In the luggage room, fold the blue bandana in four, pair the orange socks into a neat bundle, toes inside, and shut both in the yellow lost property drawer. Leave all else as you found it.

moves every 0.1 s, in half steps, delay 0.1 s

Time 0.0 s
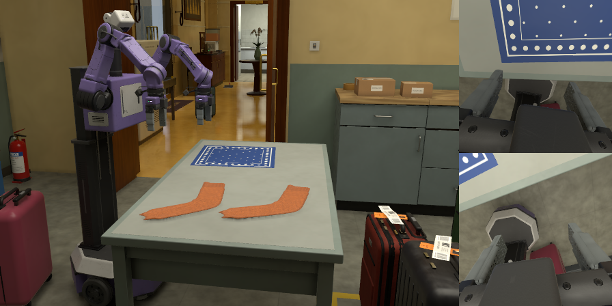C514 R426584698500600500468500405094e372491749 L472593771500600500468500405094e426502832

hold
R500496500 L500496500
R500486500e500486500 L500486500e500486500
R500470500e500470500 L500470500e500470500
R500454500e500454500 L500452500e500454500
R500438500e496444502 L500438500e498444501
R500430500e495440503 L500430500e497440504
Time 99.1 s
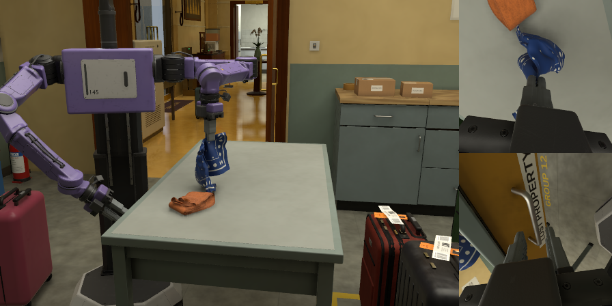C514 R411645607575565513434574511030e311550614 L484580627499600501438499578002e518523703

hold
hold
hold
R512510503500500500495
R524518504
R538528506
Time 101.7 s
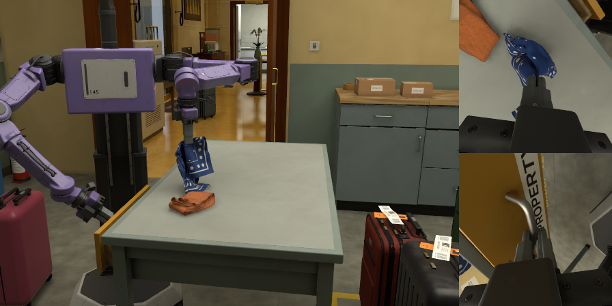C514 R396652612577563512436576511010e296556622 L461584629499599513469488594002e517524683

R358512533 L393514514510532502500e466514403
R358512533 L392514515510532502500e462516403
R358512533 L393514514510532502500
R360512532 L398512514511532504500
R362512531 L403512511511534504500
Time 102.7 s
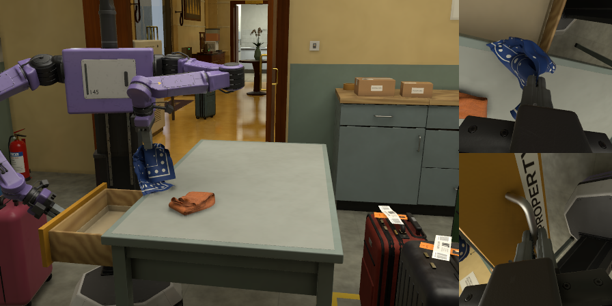C514 R353652620577563512436576511010e269548640 L427589633503597526511474596002e501528652

hold
hold
hold
hold
hold
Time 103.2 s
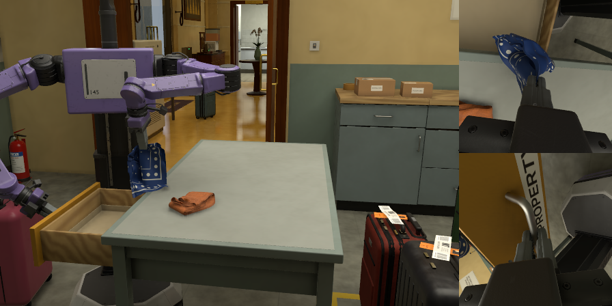C514 R349652621577563512436576511010e268548641 L424589634504596527516473595002e499529650

hold
L495498498
R484512508 L493498499
hold
hold
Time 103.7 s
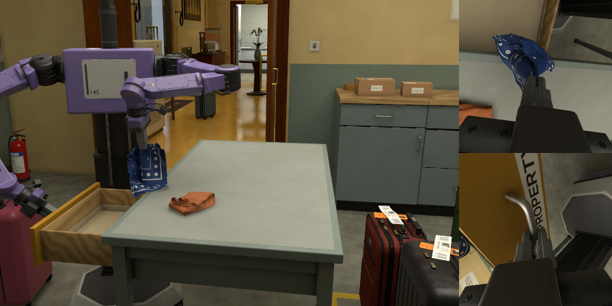C514 R349652621577563512436576511010e268547641 L424589634504596527516473595002e499529649

hold
hold
L482498504
L466498508500498500500
L451498513499488498500
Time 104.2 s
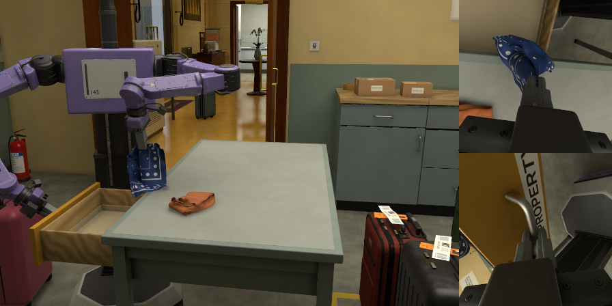C514 R349652621577563512436576511010e268547641 L422589634504596527516473595002e498529648

L440496513496474497500
L442496513495464498500e473496475
L444496509495456498500e477498480
L451498508495454498500e481500485
L455500504494452496500e487496486
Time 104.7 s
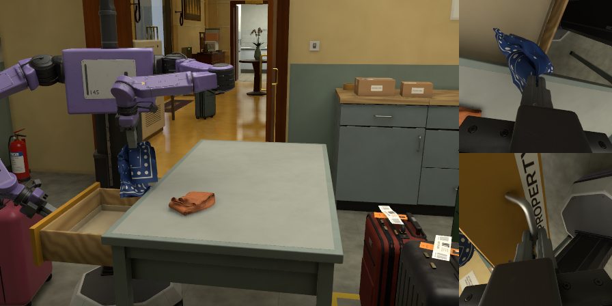C514 R349652621577563512436576511010e268547641 L413588636500597525495475597002e493528644

L460500504494452496500e488492488
L464502499492452497500e489490490
L469500500492452497500e492490493
L471502496492452497500e490494494
L473500495494450496500
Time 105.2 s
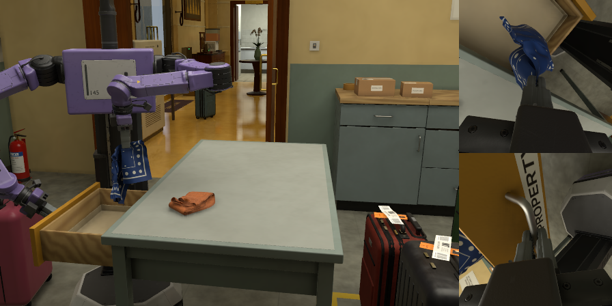C514 R349652621577563512436576511010e267548641 L407588636496598519465480592002e490526642

L475502494495450498500
L478504495494450496500
L481502493492452497500
L483502493492452497500e496490495
L485502492492452497500e496492495
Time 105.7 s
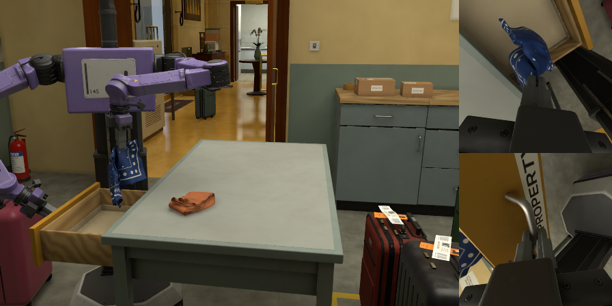C514 R349652621577563512436576511010e268547641 L403589635492599513438485577002e489524640

L487504491495454498500e496494497
L489502490495456498500e499490498
L491502491495462498500e495492498
L494502492495468498500
L496502495496478497500
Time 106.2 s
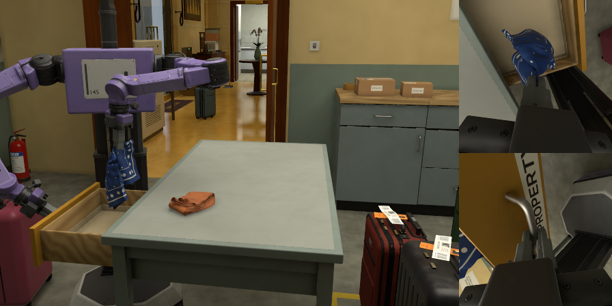C514 R349652621577563512436576511010e268547641 L401590634491599507419488557002e488522640

L496500497
hold
hold
hold
hold
